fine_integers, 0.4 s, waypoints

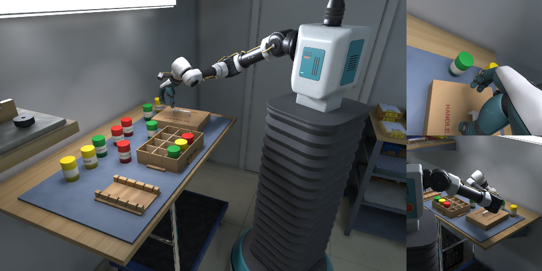R 361 -569 126, 0 0 -100, 10 -99 0, 64, tips 15 7 125, 24 86 126, 6 87 126, -10 40 66, -22 39 59. Base. Camera 962 550 603, -53 -71 -46, -81 59 1
36135,-56898,12560,31362,1624,-31,6420,1480,723,12459,2390,8615,12567,599,8670,12554,-976,3986,6632,-2176,3943,5928,0,0,0

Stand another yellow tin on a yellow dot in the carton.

33111,-69270,11720,30899,-5286,-34,6458,1520,694,12455,2390,8655,12563,594,8760,12553,-979,3979,6633,-2161,3944,5933,6,0,0
